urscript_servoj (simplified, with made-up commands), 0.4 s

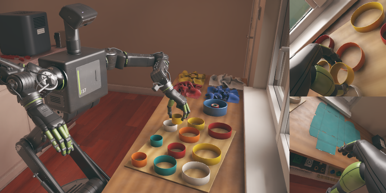R joints 39 135 -43 134 110 -35 14, 300 -411 236, 0 0 -100, 100 0 0, 96, tips 15 -12 123, 21 106 124, 4 106 125, -13 107 122, -28 104 102. L joints 74 57 -80 126 45 -83 78, 458 209 102, 0 -1 -100, -99 -15 0, 46, tips 15 -15 125, 24 -76 125, 6 -75 125, -10 -41 57, -22 -42 51. Torso joints 320. Base. Camera 949 -957 728, -46 80 -38, 87 50 -1
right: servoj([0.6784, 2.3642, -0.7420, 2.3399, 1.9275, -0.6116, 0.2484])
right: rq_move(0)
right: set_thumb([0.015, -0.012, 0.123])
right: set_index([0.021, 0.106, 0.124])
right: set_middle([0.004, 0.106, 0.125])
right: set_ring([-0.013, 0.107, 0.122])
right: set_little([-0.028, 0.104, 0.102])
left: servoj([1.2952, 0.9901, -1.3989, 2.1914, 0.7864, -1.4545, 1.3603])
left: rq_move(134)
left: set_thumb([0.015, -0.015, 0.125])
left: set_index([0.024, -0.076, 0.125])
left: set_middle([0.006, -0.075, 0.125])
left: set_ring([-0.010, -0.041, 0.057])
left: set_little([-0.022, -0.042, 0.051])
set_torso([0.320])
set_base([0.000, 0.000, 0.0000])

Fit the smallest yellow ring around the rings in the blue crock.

right: servoj([0.6769, 2.3646, -0.7416, 2.3407, 1.9257, -0.6106, 0.2500])
left: servoj([1.2706, 1.1972, -1.3567, 2.0594, 0.8561, -1.2831, 1.1894])
left: rq_move(174)
left: set_thumb([0.016, -0.026, 0.123])
left: set_index([0.023, -0.069, 0.124])
left: set_middle([0.006, -0.070, 0.124])
left: set_ring([-0.010, -0.043, 0.056])
left: set_little([-0.021, -0.042, 0.051])
set_base([0.000, 0.000, 0.0001])
